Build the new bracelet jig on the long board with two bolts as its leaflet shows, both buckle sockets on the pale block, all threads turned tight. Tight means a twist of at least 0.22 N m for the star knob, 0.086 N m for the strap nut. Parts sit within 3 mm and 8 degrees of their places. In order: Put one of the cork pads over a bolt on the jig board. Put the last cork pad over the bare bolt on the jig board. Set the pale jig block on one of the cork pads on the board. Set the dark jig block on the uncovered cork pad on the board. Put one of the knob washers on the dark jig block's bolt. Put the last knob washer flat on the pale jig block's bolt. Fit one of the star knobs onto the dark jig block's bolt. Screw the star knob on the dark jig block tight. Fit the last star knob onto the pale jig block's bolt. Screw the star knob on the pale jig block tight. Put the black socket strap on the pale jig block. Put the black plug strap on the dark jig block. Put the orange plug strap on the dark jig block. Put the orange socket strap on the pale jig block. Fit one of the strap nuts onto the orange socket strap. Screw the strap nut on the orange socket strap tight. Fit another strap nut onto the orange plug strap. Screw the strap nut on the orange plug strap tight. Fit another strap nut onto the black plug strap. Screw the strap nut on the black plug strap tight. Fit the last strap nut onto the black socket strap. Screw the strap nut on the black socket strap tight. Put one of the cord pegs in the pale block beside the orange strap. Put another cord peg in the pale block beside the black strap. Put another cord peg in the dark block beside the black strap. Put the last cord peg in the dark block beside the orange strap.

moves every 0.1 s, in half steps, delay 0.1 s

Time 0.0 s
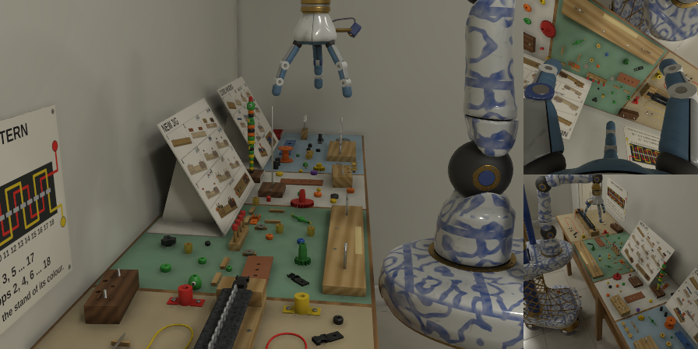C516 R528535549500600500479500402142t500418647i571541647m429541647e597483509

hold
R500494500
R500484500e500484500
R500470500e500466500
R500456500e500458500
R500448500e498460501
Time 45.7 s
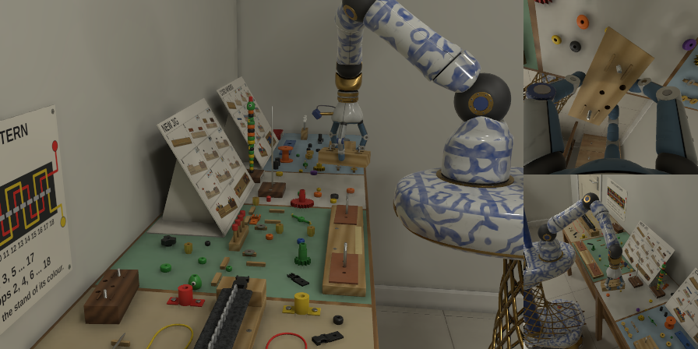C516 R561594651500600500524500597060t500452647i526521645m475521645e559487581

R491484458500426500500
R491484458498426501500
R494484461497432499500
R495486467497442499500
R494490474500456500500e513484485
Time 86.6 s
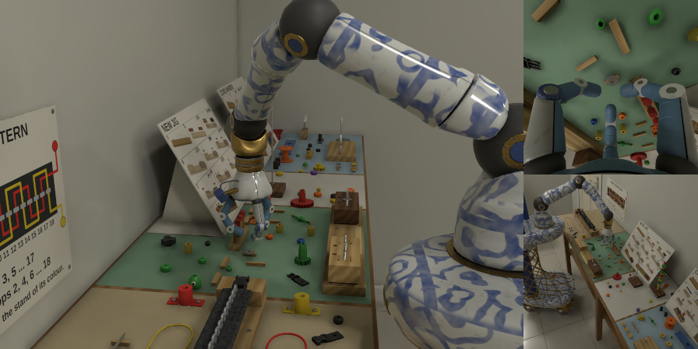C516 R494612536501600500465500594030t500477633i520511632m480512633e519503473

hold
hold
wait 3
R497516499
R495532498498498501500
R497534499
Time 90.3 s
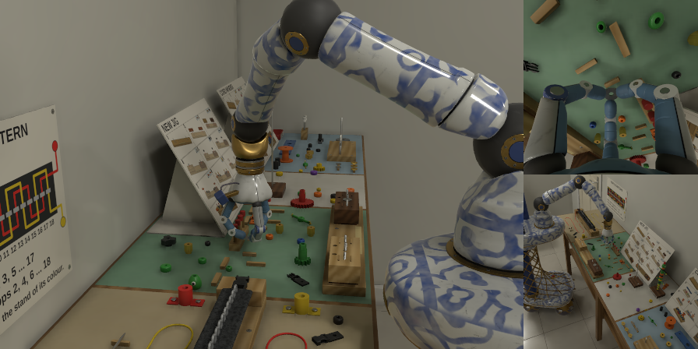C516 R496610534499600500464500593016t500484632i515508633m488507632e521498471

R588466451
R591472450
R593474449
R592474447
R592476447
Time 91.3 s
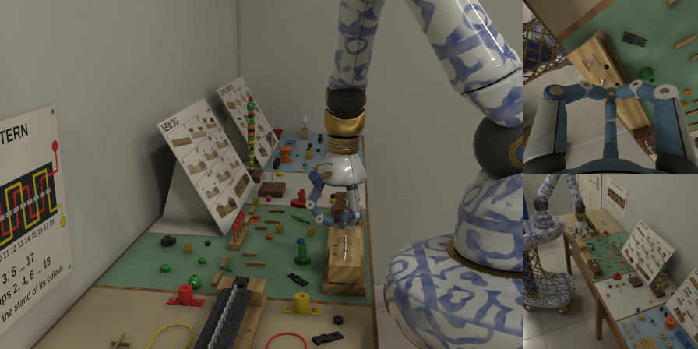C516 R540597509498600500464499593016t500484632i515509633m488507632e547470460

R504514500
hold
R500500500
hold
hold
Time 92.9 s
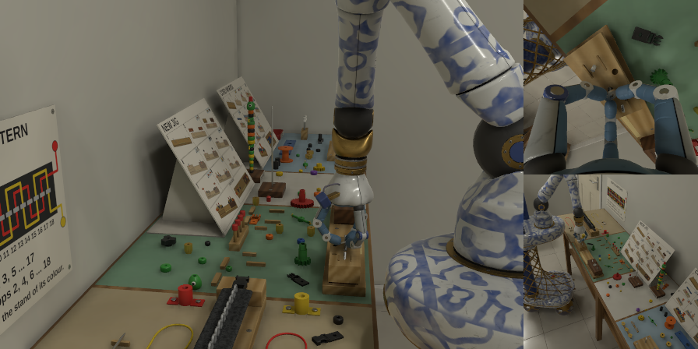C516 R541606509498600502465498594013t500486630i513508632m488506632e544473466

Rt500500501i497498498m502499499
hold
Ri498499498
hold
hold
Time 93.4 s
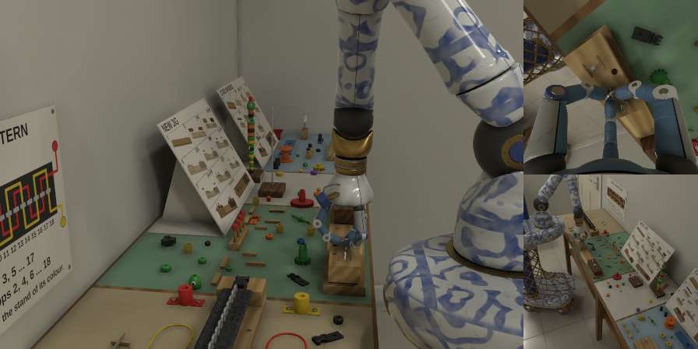C516 R541606509498600502465498594013t500485631i514508632m488506632e544473466

R502506499
R502512499
R502514499
R501512497
R499508498i498498500
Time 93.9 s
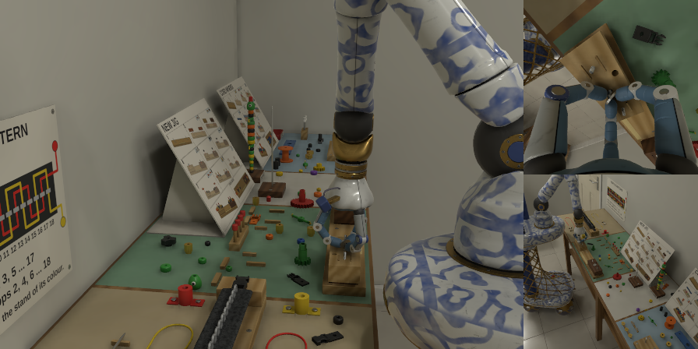C516 R541608509498600502465498594012t500486631i512509631m489507631e543475469

Rt500501500i498497500m502498499
R501500497t500502499i497497499m503497498
R501500497
hold
Rt500501500i498498499m502499500
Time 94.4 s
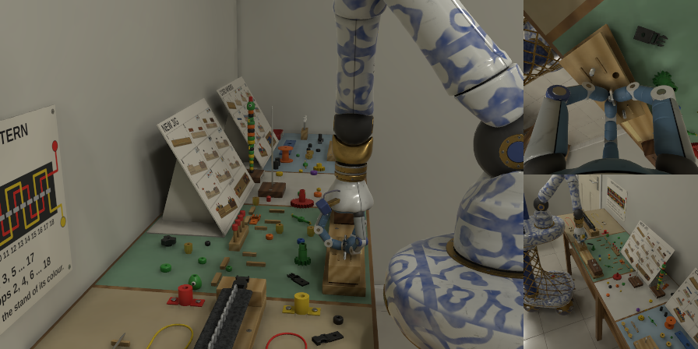C516 R541609509498600501465498594008t500487631i511507631m491505630e543475469

Rt500501500m502499500
Rt500501500i497498499
Rt500501500
Rt500498500i500500499m499501500
Rt500494502i505502501m493504502
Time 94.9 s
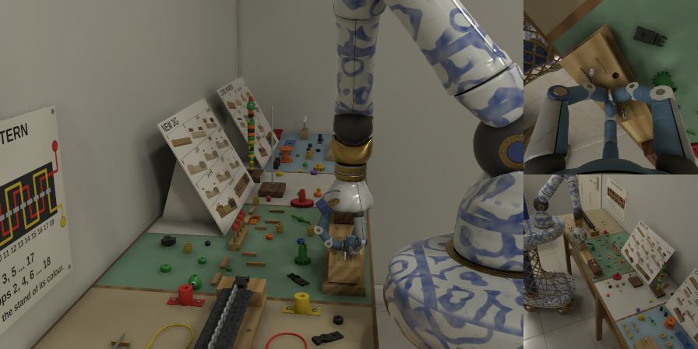C516 R541609509498600501465498594006t500488631i510506631m492504630e543475469

Rt500491502i508504501m490506502
hold
Rt500495501
Rt500497501
Rt500497501
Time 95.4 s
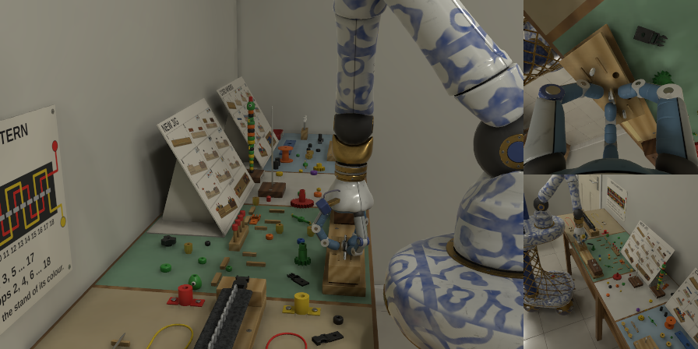C516 R541609509498600501465498594026t500479632i518510632m483510632e543475469

hold
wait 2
R500488500
R501476502
R499478507t500501500
R498486514498500496500
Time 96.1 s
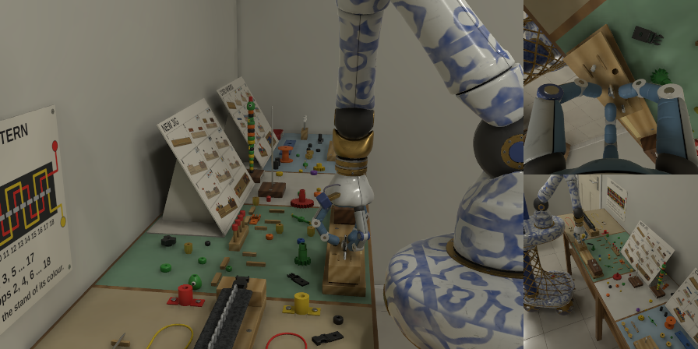C516 R541605509498600501465498594027t500478633i518510632m482510632e544473466

R497494517
R493500512499500498500
R494500510
R492500506
R491500504
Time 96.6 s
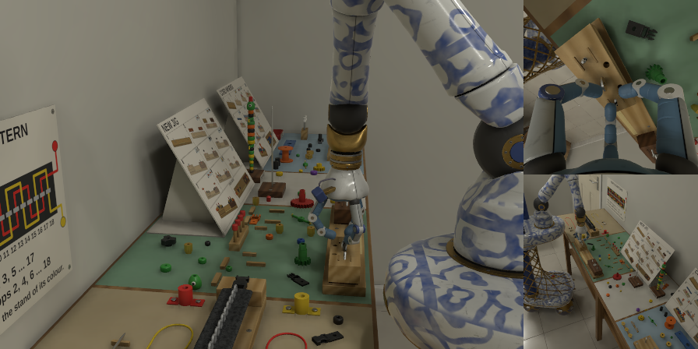C516 R539604513500600500465499594026t500479633i518510632m482510632e542475466

R491500504
hold
R498500501
hold
hold
R496486497t500498500i502501500m497502500
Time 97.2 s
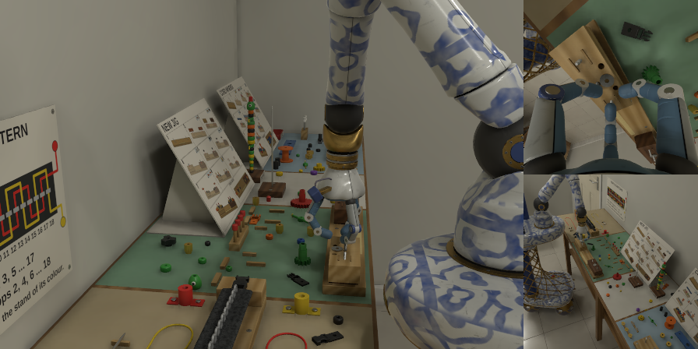C516 R538605513500600501465499594026t500479633i518510632m482510632e541475466

R495476494
R493478486
R490484483
R492492488
hold
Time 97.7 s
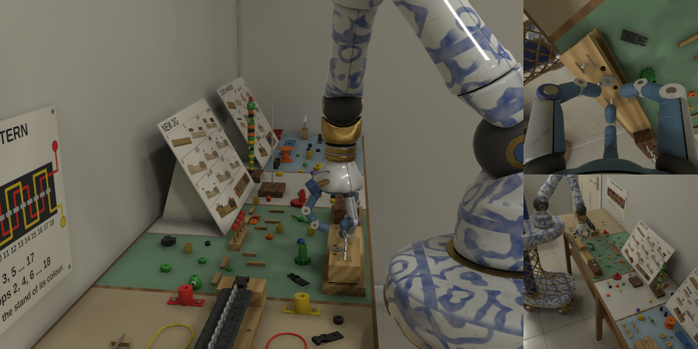C516 R536600510499600501465499594031t500477633i520511632m480512632e543472461

hold
hold
hold
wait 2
R503516496498512501500t500501500i499500500m501500500
R505530493499522503500
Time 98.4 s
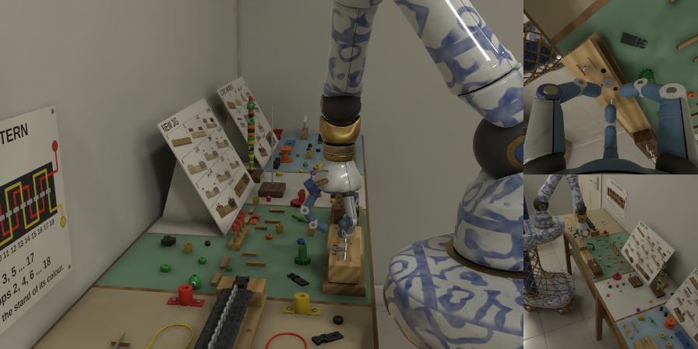C516 R536600510499600500466499594031t500477633i520511632m479512632e542473462

R505532496501516502500
R503528496
R499520498
R498516501
R498516501t500499501
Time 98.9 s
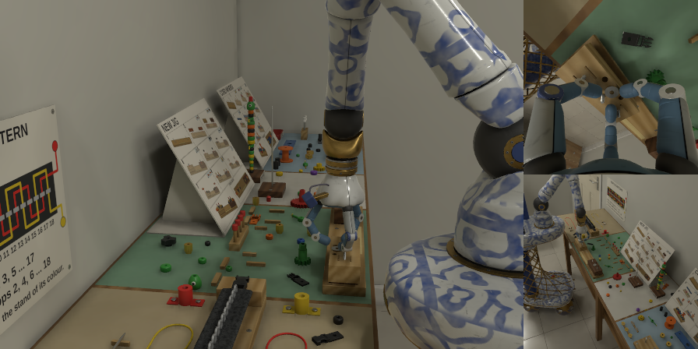C516 R537607509499600499476500597029t500478631i519511632m480512632e540476466

R498514501503500501500t500499502
R498514501
Rt500498503
hold
Rt500498503
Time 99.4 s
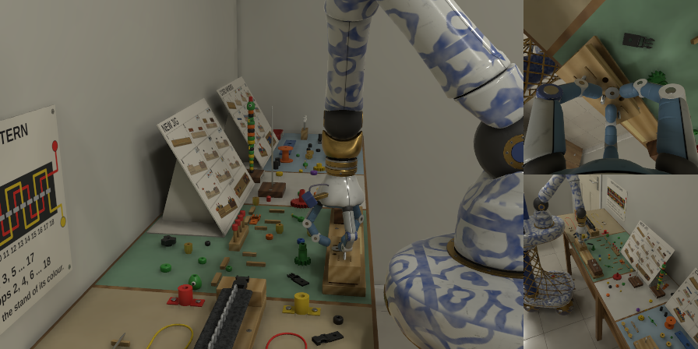C516 R537607509499600497476503597029t500478632i519511632m480512632e540476466

Rt500498503
hold
Rt500498503
Rt500498503
R498512501t500498504
R498504501507502501500
R498496501507506501500
R497496499507512501500e498496486
R497498499505516502500
R497500499503518501500t500500499
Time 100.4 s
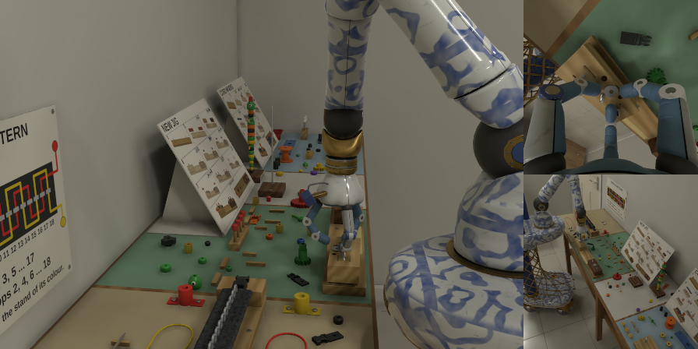C516 R537606509499600499482500598030t500476635i519511632m480512632e539476464

R498500501503518501500
R498500501503518501500
R498500501502520499500t500500499
R498500501500520500500t500501498
R498500501501518502500
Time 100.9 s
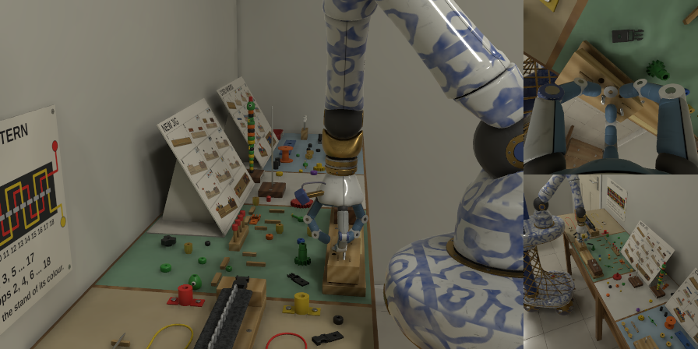C516 R536606509499600501501499600030t500477634i519511632m480512632e538476463

R500504500500514500500
R500508500500510500500
R498510501
R500510500
R500506500
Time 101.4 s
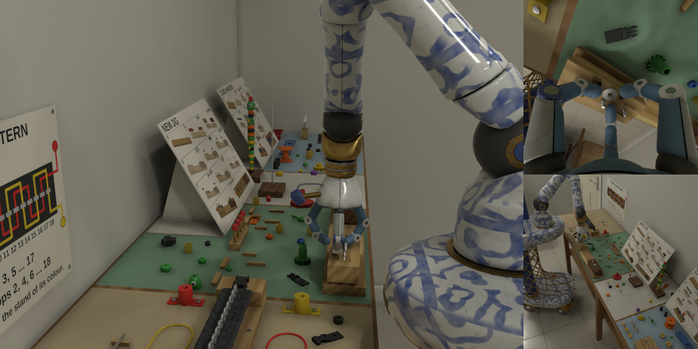C516 R536608509498600501510499599029t500478632i519511632m480512632e537478464

R500502500
hold
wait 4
Rt500505500i496497500m504497500
hold
hold
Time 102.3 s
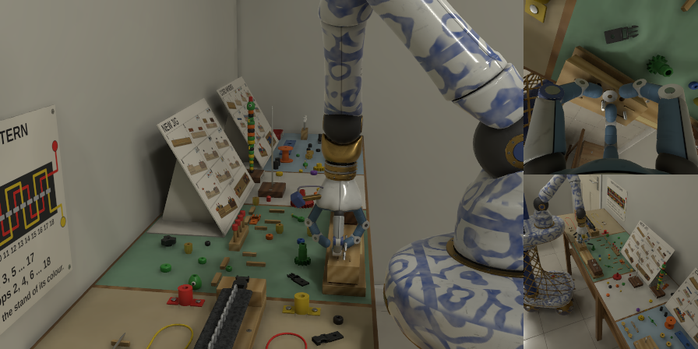C516 R536609509498600501510499599023t500481632i517510632m483510632e537478464

Rt500503500i496498500m504498500
Rt500503500i496498500m504498500
Rt500503500i496498500m504498500
Rt500504500i496498500m504498500
Rt500500499i498499498m502499498
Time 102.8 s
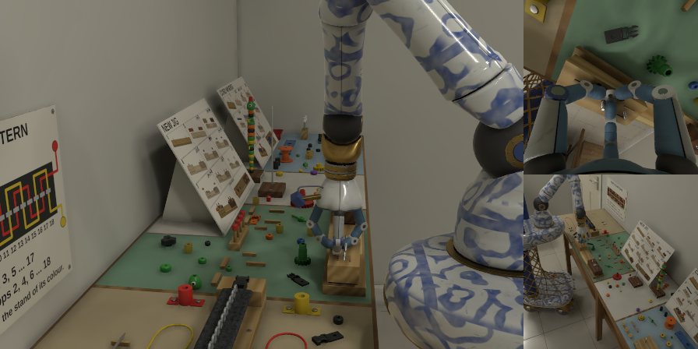C516 R536608509498600501510499599015t500484633i513508633m486508633e537478464

Rt500502497i495497496m504497496
Rm505497496
Rt500503498m504498497
hold
hold
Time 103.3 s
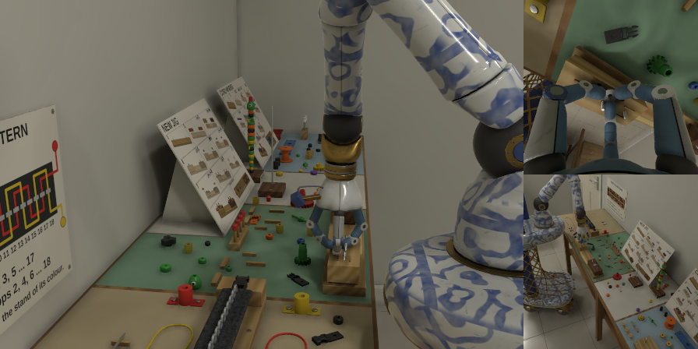C516 R536609509498600501510499599016t500484632i513507633m486508632e537478464

R500492500
R500486500
R500482500
R502480499
R508482498
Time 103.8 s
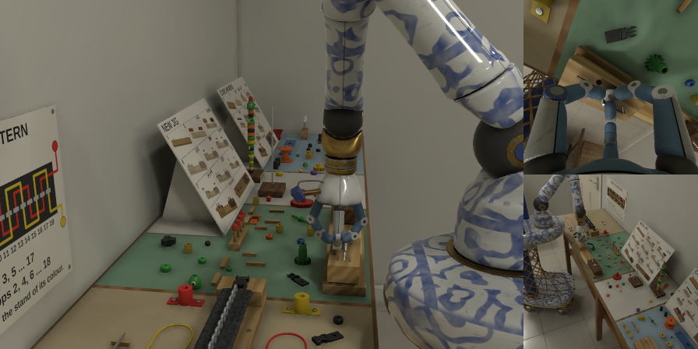C516 R536605509498600501510499599016t500484632i513507633m486508632e538476461

R513486496
R517492494
R520496495
hold
R504500500
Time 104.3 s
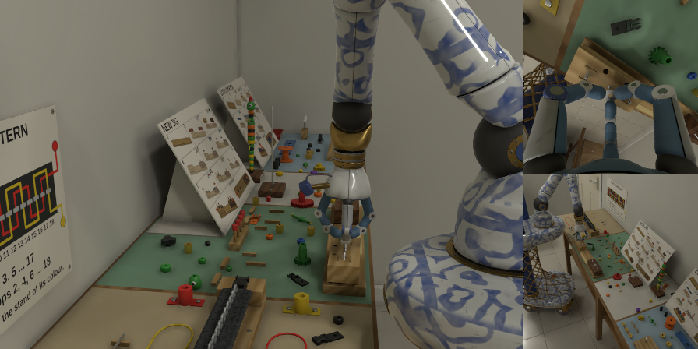C516 R540603508498600501510499599016t500484632i513507633m486508632e542473461

hold
hold
hold
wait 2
R500506500500502500500
R500512500
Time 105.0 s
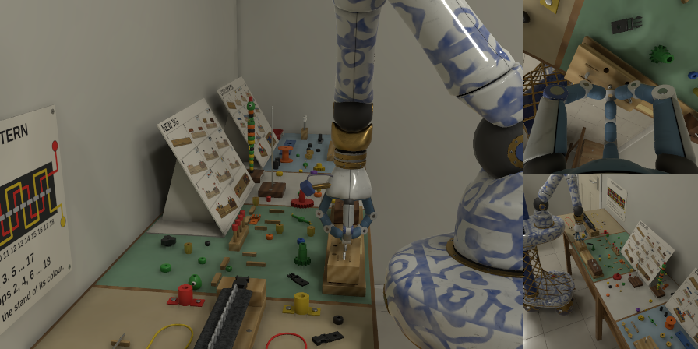C516 R540603508498600501511499599016t500484632i513507633m486508632e541473461

R500510500
hold
R500498500503500501500
hold
R500500500500500500500
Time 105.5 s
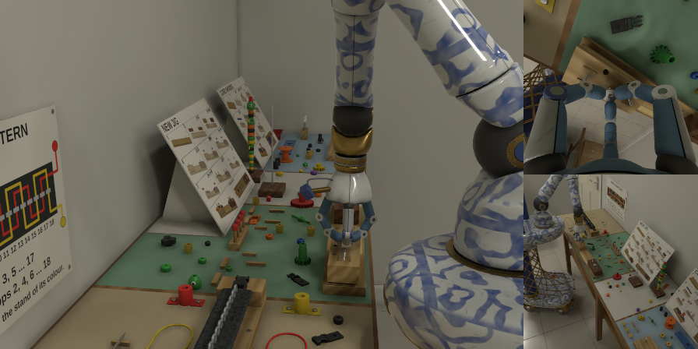C516 R540604508498600502511498599016t500484632i513507633m486508632e541474462

hold
hold
hold
R497500499
R497502499
R498504501
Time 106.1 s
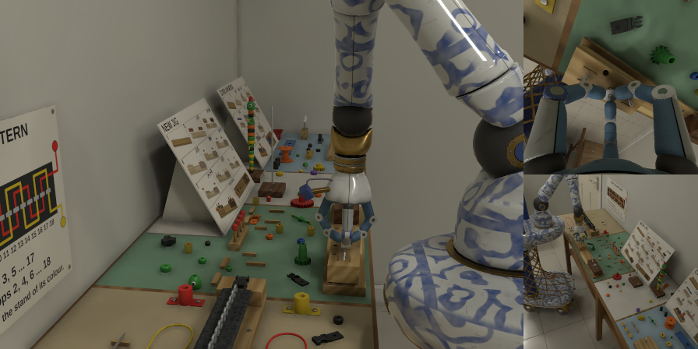C516 R540605508498600502511498599016t500484632i513507633m486508632e541474462

R500506500
hold
hold
hold
hold
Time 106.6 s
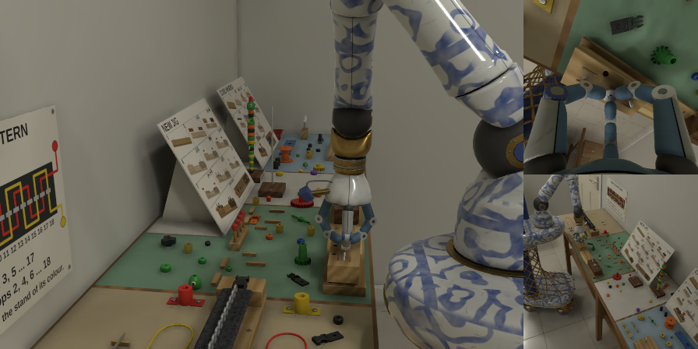C516 R540606508498600502511498599016t500484632i513507632m486508632e540474463

hold
R500508500
R500514500
R500514500e489512505
R499516498
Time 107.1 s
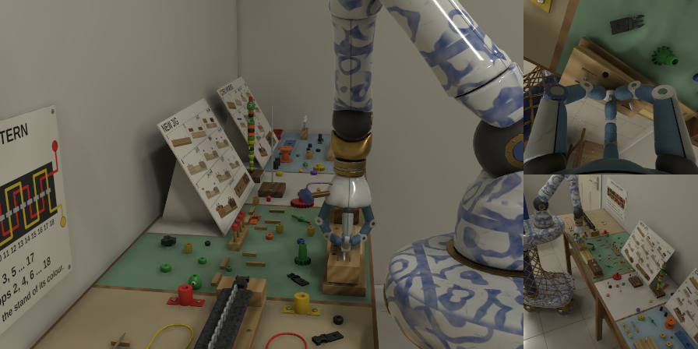C516 R540607508498600501511499599016t500485631i513508633m486509632e539476464

hold
R497514499
hold
hold
hold
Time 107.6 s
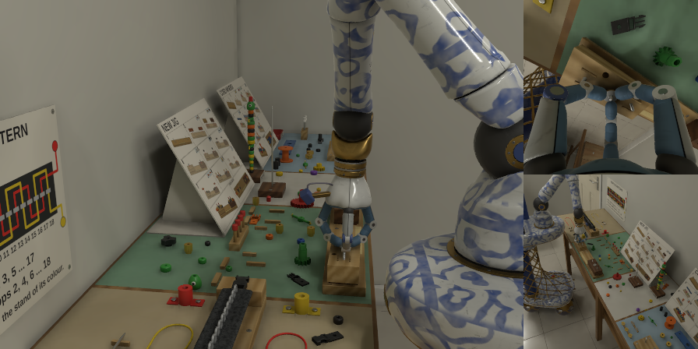C516 R540607508497600499511501599016t500485631i513508633m486509632e539476465

R497506499506498499500
R497498499506494499500
R497498499504488498500
R499500498504484498500
R499500498503484501500
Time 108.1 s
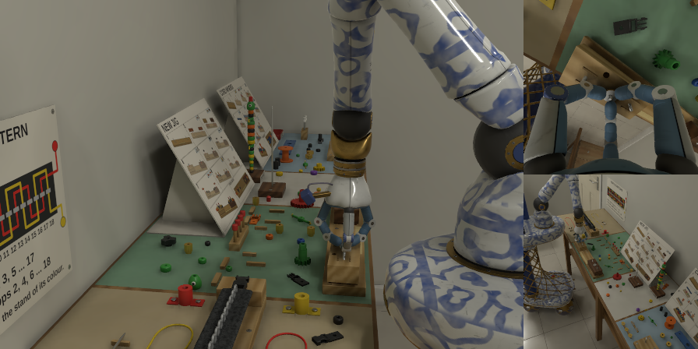C516 R540607508498600501503499600016t500484632i513508633m486508632e540476464

R499500498502482499500
R500500500502482499500
R500500500500482500500
R500500500500484500500
R498500501500484500500
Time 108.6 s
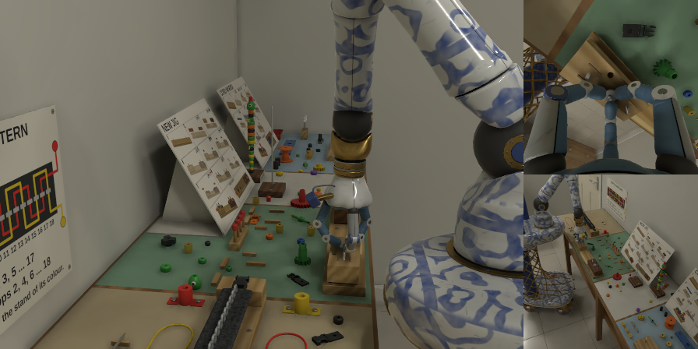C516 R540607508498600501486499599016t500484632i513508633m486508632e541475465

R500500500500482500500
R500500500500482500500t500503498i497498498
R500502500500486500500
R499504498500488500500
R499506498500488500500
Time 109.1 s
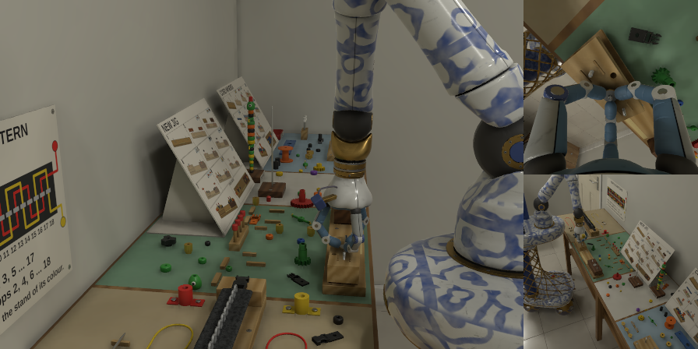C516 R540607508497600501471498596016t500484632i513508633m486508632e543474467

R500506500500490500500
R498506501500490500500
R498504501500492500500
R500502500500496500500
hold
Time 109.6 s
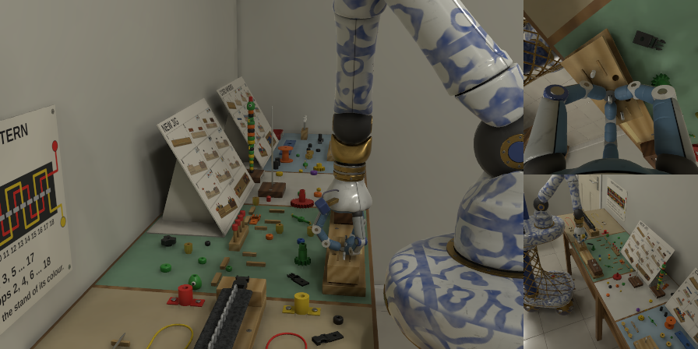C516 R540609508497600501464498593016t500484632i513508633m486508632e543475468

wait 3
Rt500502499i498499499m503499499
Rt500500501i499500500m501500500
Rt500499500i501501500m499500500
Rt500498500i502501500m498501500
Rt500497500i503501500m497501500
Rt500496500i503502500m497502500
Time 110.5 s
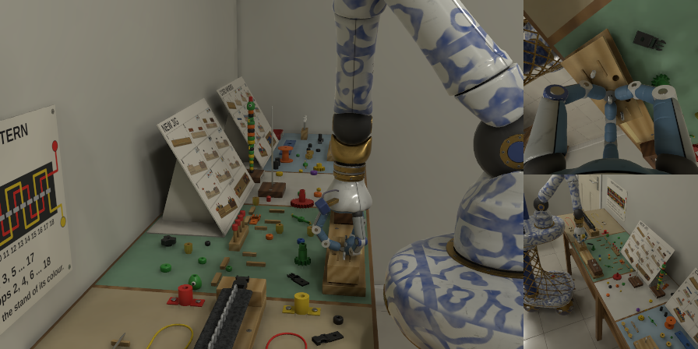C516 R540609508498600501464498593018t500483632i514508633m485509632e543475468

Ri503502500
Rt500497500i502501500
Rt500499500
hold
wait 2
R498488501
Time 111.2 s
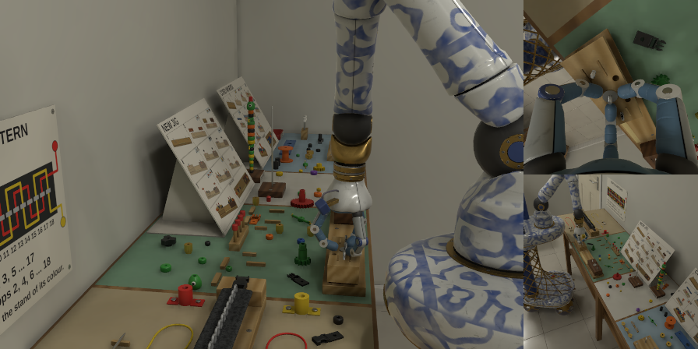C516 R540609508497600501464498593025t500479632i517510633m482510632e543475468

R498476501
R501470497i501501500
R502470499
R500476500
R498482501
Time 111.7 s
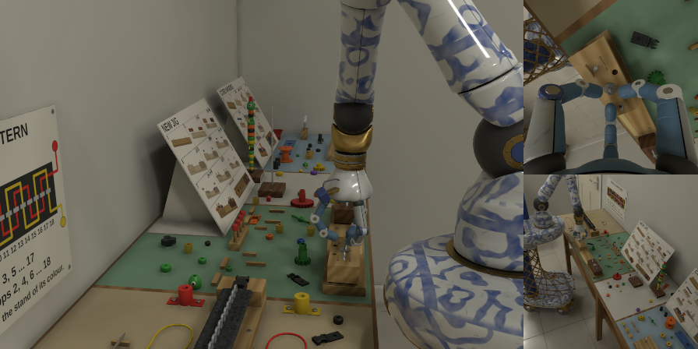C516 R540602508497600501464498593026t500479632i518510633m482510632e546471463

hold
R500498500
hold
hold
Rt500498503i502501502m497501503
Rt500486511i513507511m486508511
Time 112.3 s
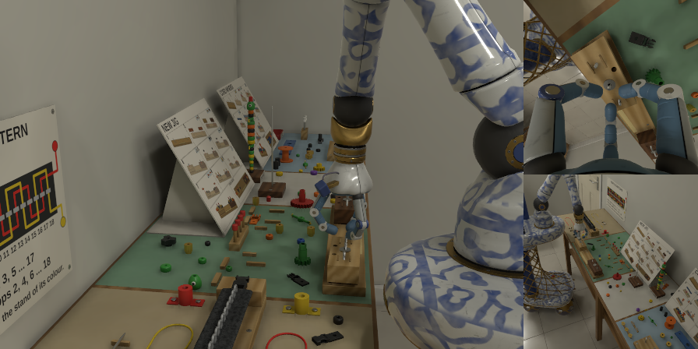C516 R540600508497600501464498593026t500479633i518511633m482510633e547470462

Rt500468515i533519516m467519516
Rt500453513i546526512m455526512
Rt500453503i541523503m460523503
hold
Rt500486497i510506497
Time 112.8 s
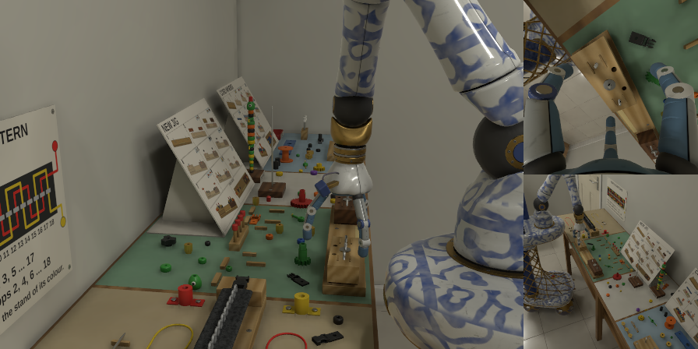C516 R540600508498600501464498593140t500422647i568539648m432539648e547470462

hold
Rt500499500
R490492494500494500500t500511500i496498500m505498500
R470476483500482500500t500515500i491495500m510495500
R446460470500470500500t500512500i490494500m511494500
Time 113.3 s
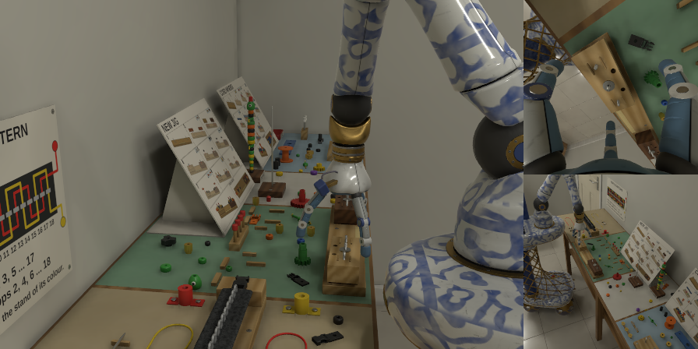C516 R537598506497600500458498591134t500428647i566538647m435538647e548469459

R427446459502458499500t500507500i490494500m510494500
R416438454502452499500t500505500i490494500m510494500
R412436451499452498500t500505500i490494500m510494500
R412434451499450498500t500505500i490495500m510494500e518490463
R411434449500450500500t500506500i490495500m510494500
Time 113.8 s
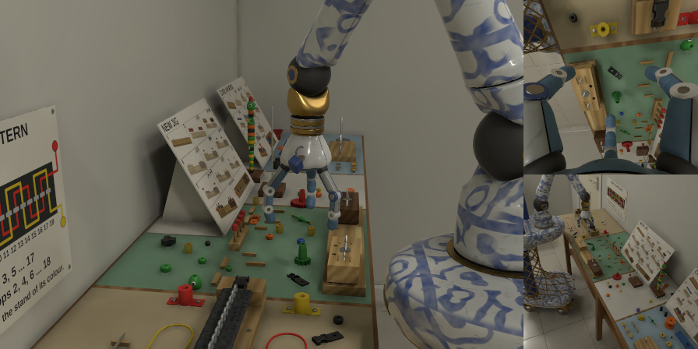C516 R515581494499600501423499564103t500438647i551529647m450529647e554465446

R412436451500450500500t500507500i490494500m510494500
R412436451499450498500t500508500i490494500m510494500
R412438451499450498500t500508500i490494500m510494500
R412438451498450501500t500508500i490494500m510494500
R411436449498450501500t500508500i489494500m510494500
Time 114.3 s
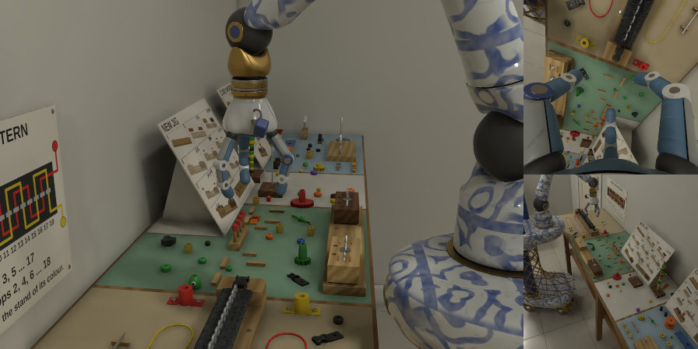C516 R491563480499600501402499521073t500449647i537521647m465520647e554465442

R412436451499450498500t500510500i489494500m511494500
R418440453499452498500t500512500i489494500m511494500
R427448458498458501500t500512500i490494500m510494500
R442460468498468501500t500513500i495497500m505497500
R461472479498478501500t500513500i496497500m503498500
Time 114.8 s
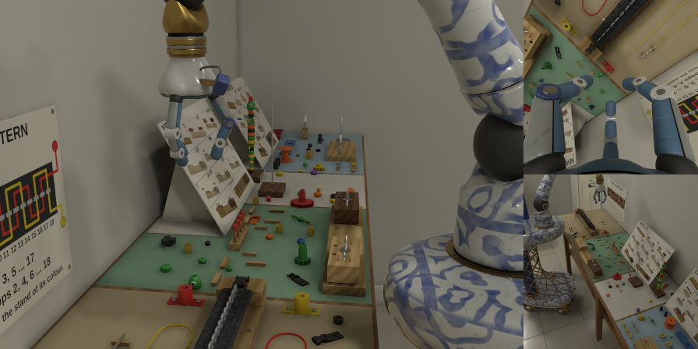C516 R470548469501600501402501481040t500466647i522513647m479512647e544470440

R477484489498488501500t500502499i497498499m503498499
Rt500505498i490494496m509495496
R497500499498498501500t500504500i499500500m501500500
Rt500507499i495497498m505497498
Rt500511497i490494495m510494495
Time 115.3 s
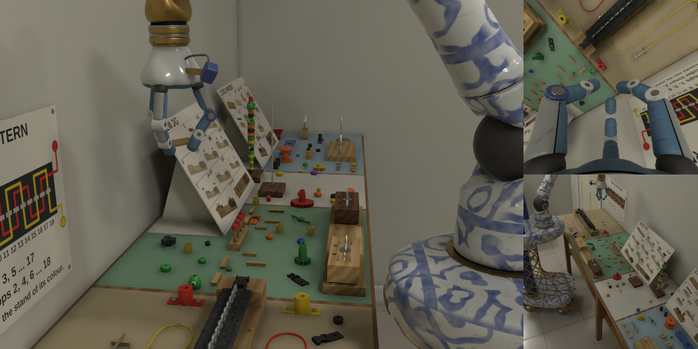C516 R467546467500600500403500475026t500476646i517510646m483510645e543472440

Rt500501500i503502501m497502501
B500496500
Rm491505504 B499491500
Rt500498501 B499486500
B499481500
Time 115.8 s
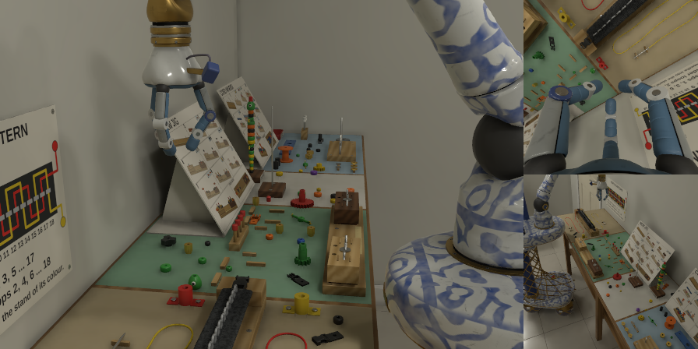C516 R468546471500600500403500475029t500477646i519511646m481511646e543472444

B499476500
B498471500
B497467500
B497464499
B498459500
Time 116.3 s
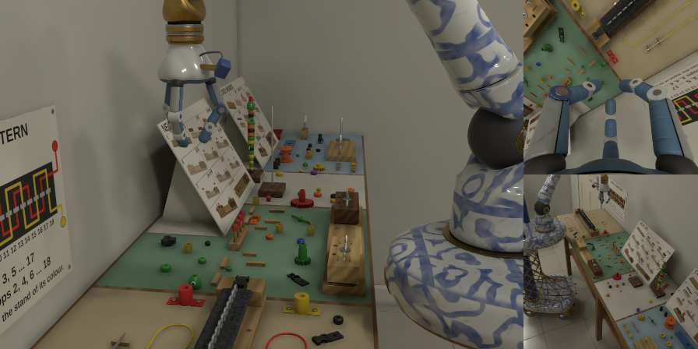C516 R471546487500600500403500475030t500477646i520512646m480511647e547472460

B498455500
B497452499
B496449500
B496447500
R501500502 B496445500
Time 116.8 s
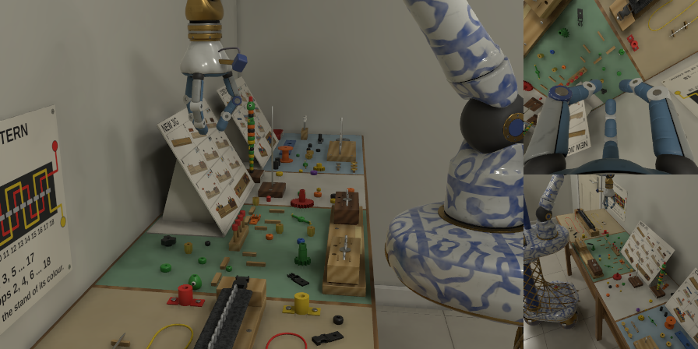C516 R477546514500600500403500475030t500477646i520512646m480511647e553472487

B496444500
B496443499
B496440499
B497441500
B497441500
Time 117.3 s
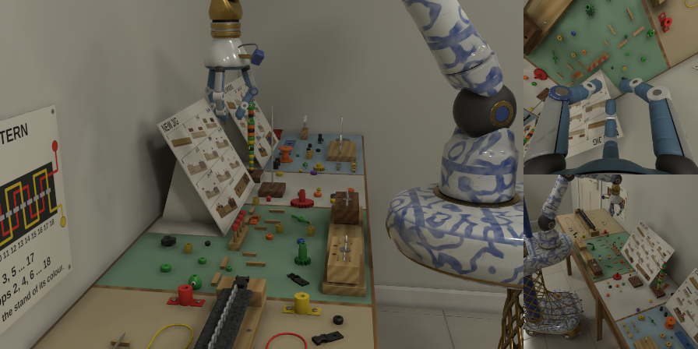C516 R484546546500600500403500475030t500477646i520512646m480511647e560472519

B496443500
B496442500
B496444499
B496445500
B497449500
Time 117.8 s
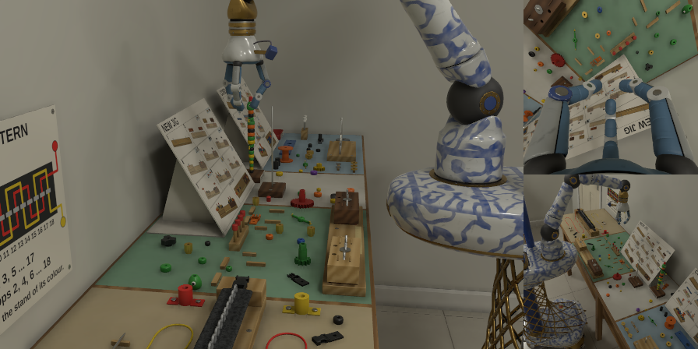C516 R491546577500600500403500475030t500477646i520512646m480511647e567472550

B497451500
B497453500
B497457499
B497461499
B498465500
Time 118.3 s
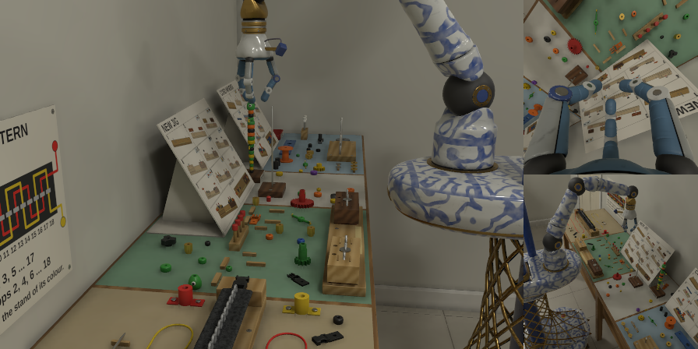C516 R497546602500600500403500475030t500477646i520512646m480511647e572472574

B498469500
B498473500
B499478500
B499483500
B499488500
